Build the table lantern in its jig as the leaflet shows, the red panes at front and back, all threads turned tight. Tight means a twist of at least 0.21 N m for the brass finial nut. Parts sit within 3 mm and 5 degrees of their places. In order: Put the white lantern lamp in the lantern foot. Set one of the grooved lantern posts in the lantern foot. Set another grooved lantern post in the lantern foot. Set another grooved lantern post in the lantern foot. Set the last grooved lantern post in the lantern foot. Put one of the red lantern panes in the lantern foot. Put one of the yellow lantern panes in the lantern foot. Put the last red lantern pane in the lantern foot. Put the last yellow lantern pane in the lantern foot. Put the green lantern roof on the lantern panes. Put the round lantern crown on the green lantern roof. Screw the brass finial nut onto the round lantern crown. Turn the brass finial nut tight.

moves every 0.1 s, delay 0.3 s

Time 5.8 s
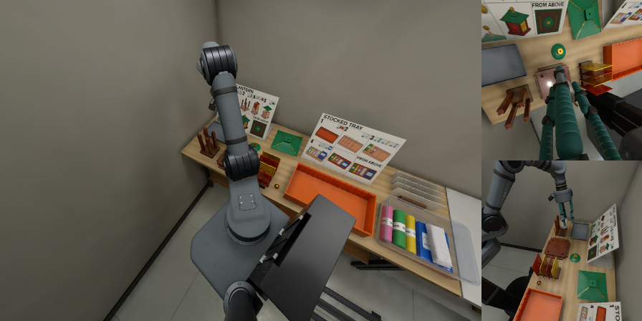C556 R494646418537593503593463504045e485554365

R490472465498504499500
R493487474499503499500
R495501485
R498505494
hold
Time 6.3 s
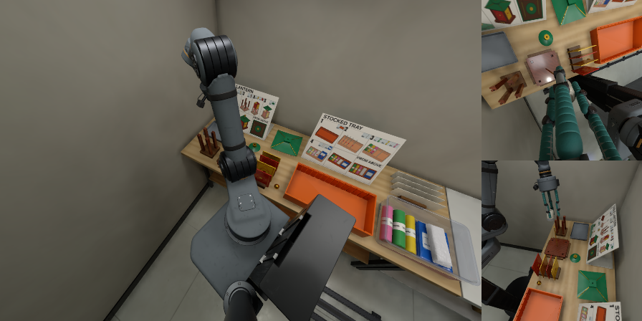C556 R489631400537593500593463497045e485545349

R500500499
R500500499
R500499501
R502495506
R506493513500500501500
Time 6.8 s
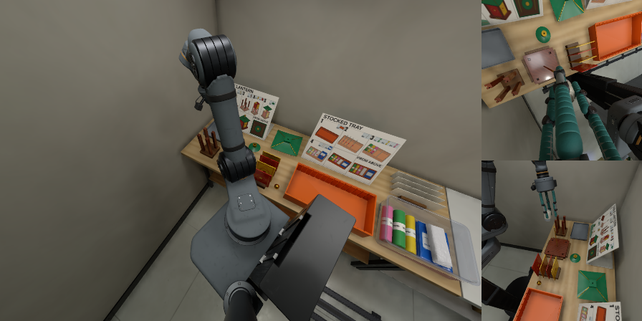C556 R488632398537593499593463497045e484544348

R511505524501498503500
R515520534502496505500
R516529540503495507500
R516530541505494509500
R516530540506493510500
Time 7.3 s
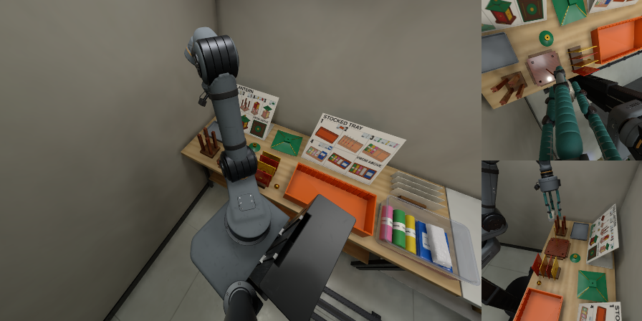C556 R492635407534594501594466500045e487547354

R516530539506493510500
R515533538506493510500
R513537536506493509500
R512540532506495507500
R511542527504497504500
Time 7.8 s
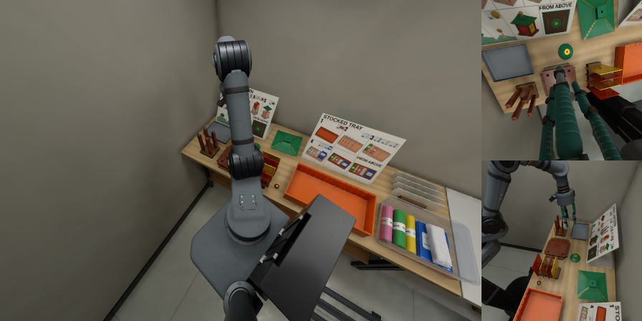C556 R501652428517598511598482509045e497554368

R509545522503498502500
R507548518
R505550513
R503551509
R501550504
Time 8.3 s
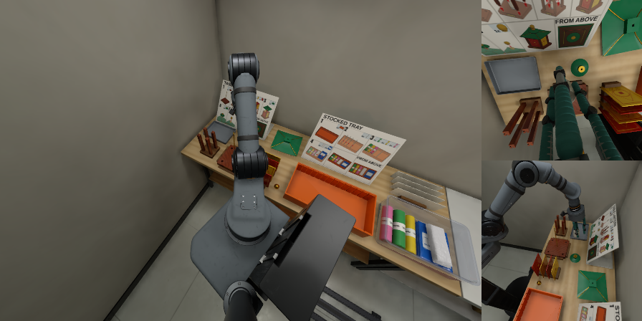C556 R506676442510598516598488513045e502569382

R500548501
R499540500
R499531500
R499523500
R499518500
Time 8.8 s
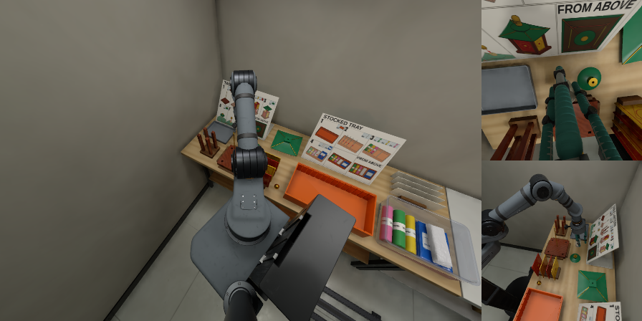C556 R507701444510598517598488514045e502586391

R499513500
R500508500
R500504499
hold
hold
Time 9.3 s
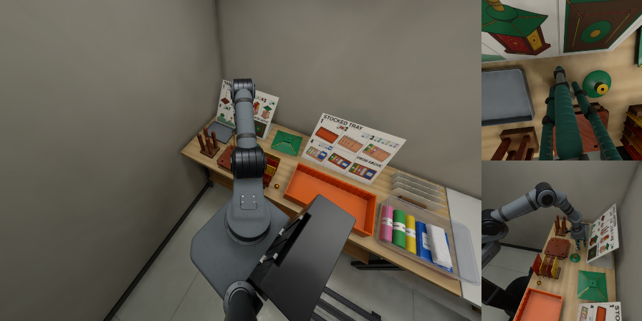C556 R507711444510598517598488513045e502593394

hold
R500501501
R500502501500500500526
hold
R500502500
hold
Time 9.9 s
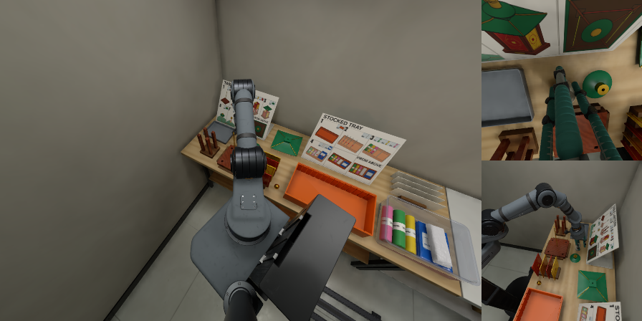C556 R507711444510598517598488513045e502593394

hold
hold
hold
hold
R496500496498501495500
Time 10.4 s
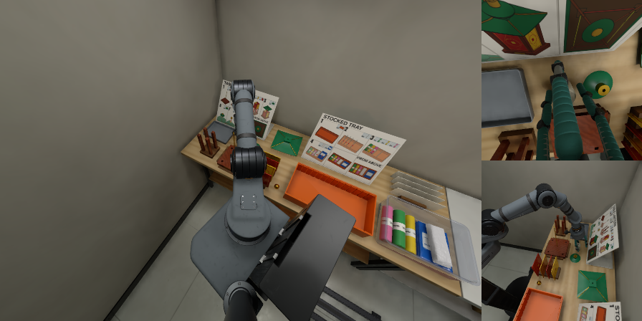C556 R507711444510598517598488513072e502593394

R492499491495501490500
R489498490494502487500
R491498490495502485500
R492498491495502486500
R493498492496502488500
R496498495498501493500
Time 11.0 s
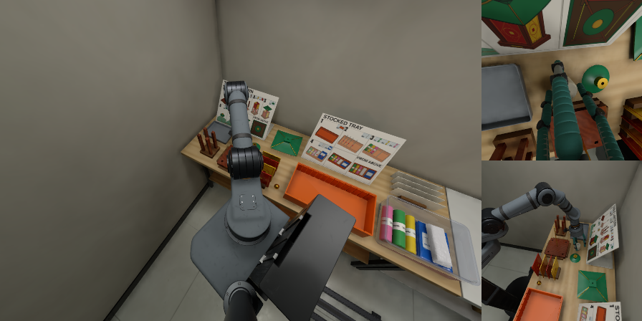C556 R504711441524597511596475513072e490596393

R499499498499500497500
hold
R500501500500500500467
hold
hold
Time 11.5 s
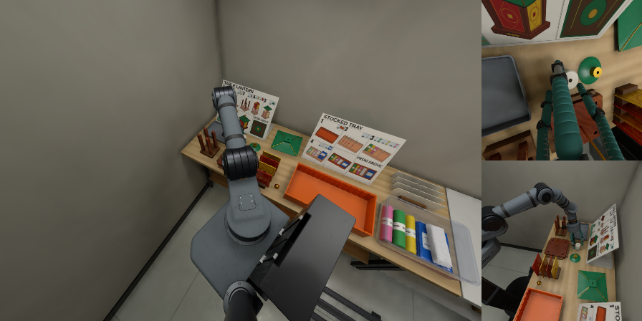C556 R502710438537593505592463513072e483600393

hold
hold
hold
hold
hold
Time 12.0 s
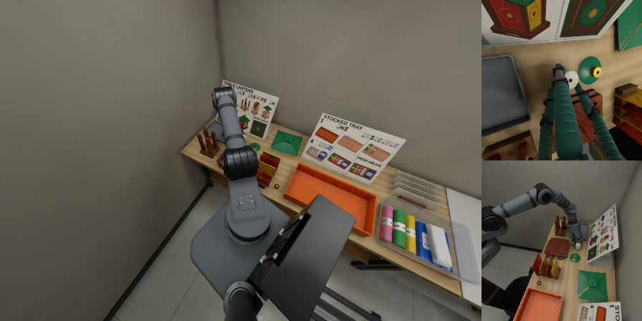C556 R502710438537593505592463513049e483600393

hold
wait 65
R500489500
R500476500
R500462500
R501454499
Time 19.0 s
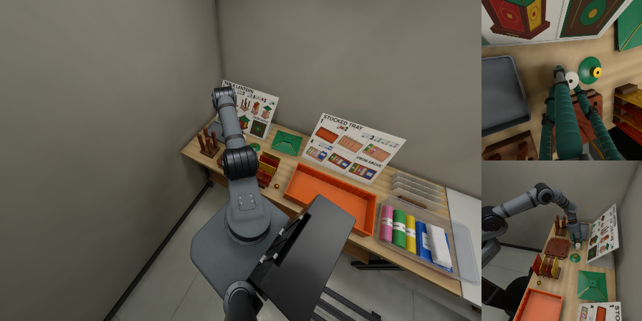C556 R502710438537593505592463513048e483599393

R500450498
R499449496
R497448492
R496449487e504466481
R495451483
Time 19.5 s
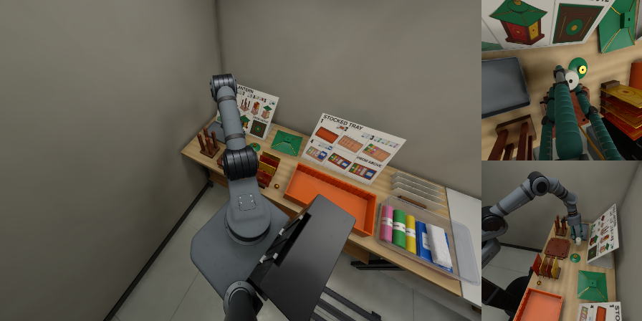C556 R502687438536593506592463513048e484580387

R494453479499502500500
R491455474499504500500
R489458470499505499500
R488461467499506499500
R488463464498507500500
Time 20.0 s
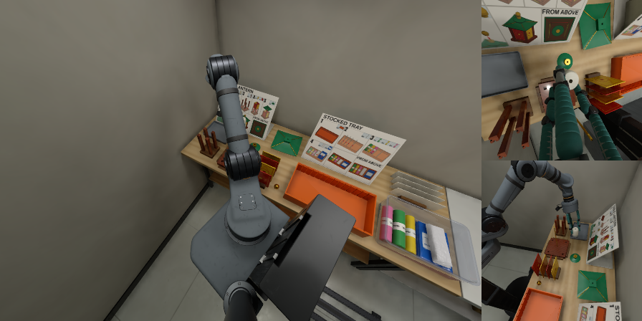C556 R499661429536593506592463511048e485561374

R488464462498507500500
R488465462499506499500
R487468463499505499500
R488472466499504499500
R491487476498503499500
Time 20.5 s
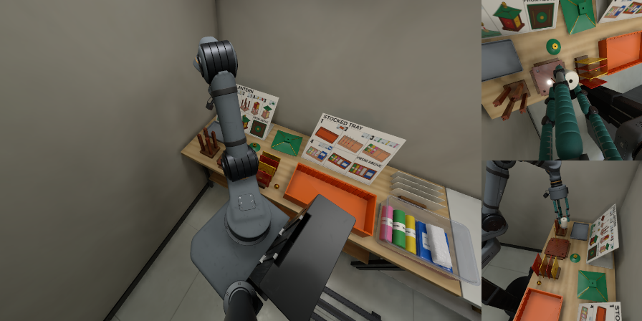C556 R493640411536593502593464502048e485548356

R495502486
R498507495499501500500
R499503499
hold
hold
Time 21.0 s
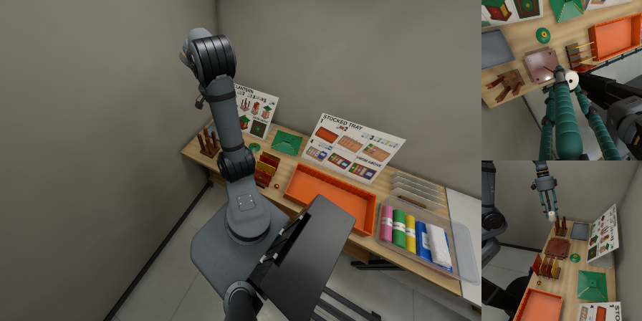C556 R488632398538593499593462498048e484545348

hold
hold
hold
hold
hold
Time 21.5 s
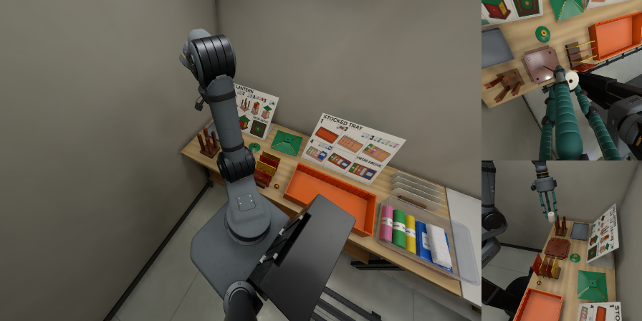C556 R488633397537593499593463497048e484544348

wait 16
R500508502
R499517504
R499520504500500499500
R500518503
R500514500
R500511499
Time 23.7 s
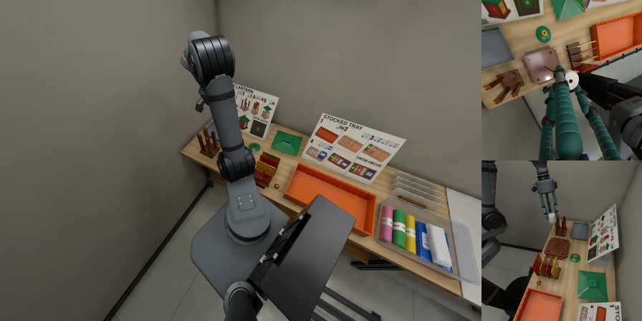C556 R488637399538593499593462497048e482546351

R500509500
R500508500
R500505500
hold
hold
